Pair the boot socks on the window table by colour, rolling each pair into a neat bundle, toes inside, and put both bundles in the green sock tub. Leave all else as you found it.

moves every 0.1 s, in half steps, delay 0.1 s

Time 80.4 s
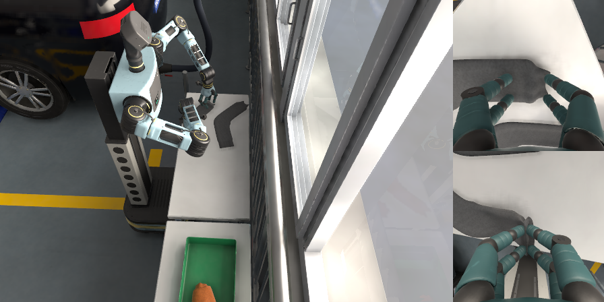C552 R460842554502600506516506402000t518488631i519503632m481505632r481489631e475772477 L480857628500600500563500577045t519530631i519469631m481469631r481532631e437754669

L498516499t500495500i500505500m500505500r500495500
Lt500495500i500505500m500505500r500495500
Lt500495500i500505500m500505500r500495500
Lt500495500i500505500m500505500r500495500
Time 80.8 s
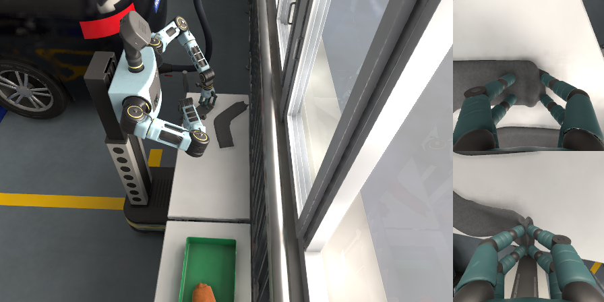C552 R460842554503600506517506402000t518488631i519503632m481505632r481489631e475772478 L480859627500600499563500577034t519524631i519474631m481473631r481526631e439755668

Lt500495500i500505500m500505500r500495500
Lt500495500i500505500m500505500r500495500
Lt500495500i500505500m500505500r500495500
Lt500495500i500499500m500505500r500495500
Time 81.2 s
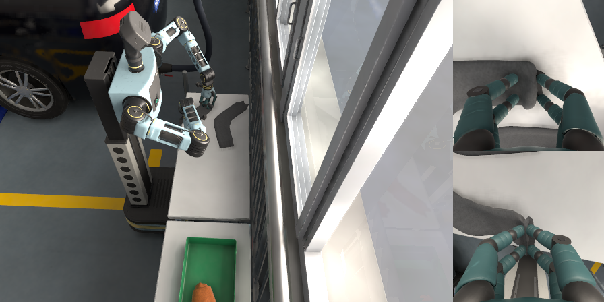C552 R460842554502600506516506402000t518488631i519503632m481505632r481489631e475772478 L480859627500600499563501577025t519519631i519477631m481477631r481522631e439755668

Lt500495500m500499500r500495500
Lt500495500m500499500r500495500
Lt500495500r500495500
Lt500496500r500496500
L496508499t500496500r500496500
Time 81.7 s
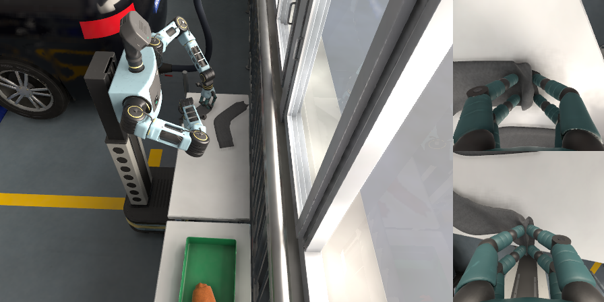C552 R460842554502600506516506402000t518488631i519503632m481505632r481489631e475772478 L481859627500600500563500577018t519511631i519477631m481478631r481515631e439755669

Lt500496500r500496500
Lt500496501r500496501
Lt500496501m500499501r500496501
Lt500496501r500496501
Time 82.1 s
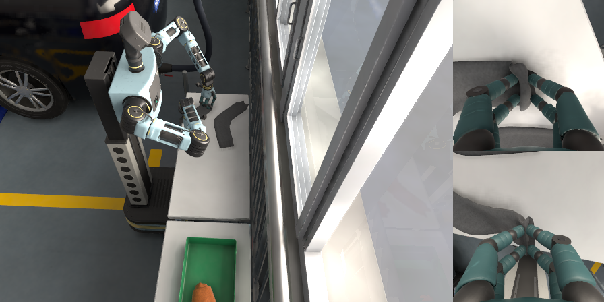C552 R460842554502600506517506402000t518488631i519503632m481505632r481489631e475772478 L481859627500600500563500577012t518505631i519477630m481479630r481510631e439755669

L498506499t500496500r500496500
L500488500t500497500r500495500
L504466499497502501500r500495500
L511440499496502501500r500495500
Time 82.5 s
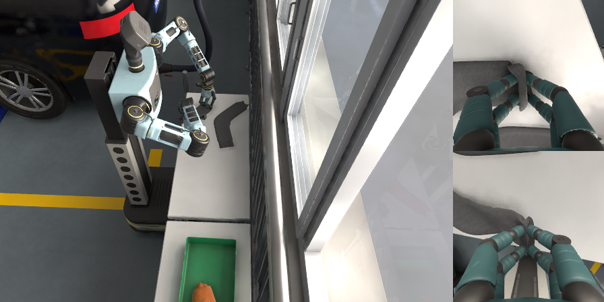C552 R460842554502600506517506402000t518488631i519503632m481505632r481489631e475772478 L481858628500600500563500577008t518501631i519476631m481478631r481505631e438754669

L513424498493502502500t500498499i500503500m500504499r500497499
L518424497493502502500t500492496i500513497m500514496r500490494
L520432496492502504500t500487492i500522492m500522491r500482488
L516456497t500487492i500523490m500523490r500481487
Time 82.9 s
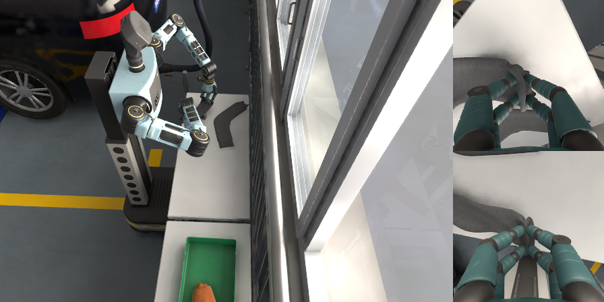C552 R460842554502600506517506402000t518488631i519503632m481505632r481489631e475772477 L484846627499600496565504576002t518498630i519480631m481482630r481500629e433751671

L509478499497502501500
Li500522491
L499496497
L497498497
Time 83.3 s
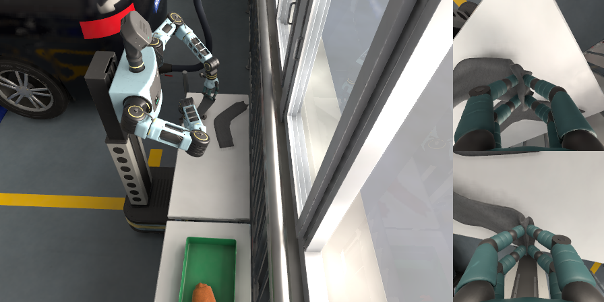C552 R460842554502600506516506402000t518488631i519503632m481505632r481489631e475772477 L485842627498600494565506576001t518498630i519480630m481483630r481500629e433751671

hold
hold
hold
hold
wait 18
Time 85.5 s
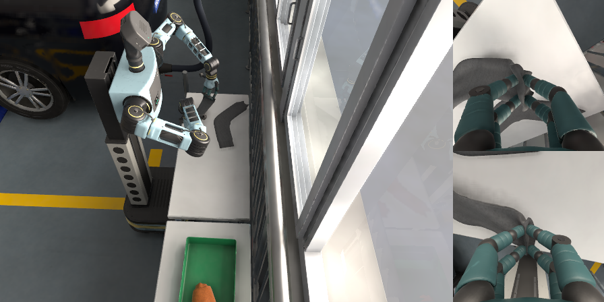C552 R460842554502600506516506402000t518489631i519503632m481505632r481489631e475772477 L485842627498600494565506576001t518498630i519480630m481483630r481500629e433751671

hold
hold
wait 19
Rm500476484
hold
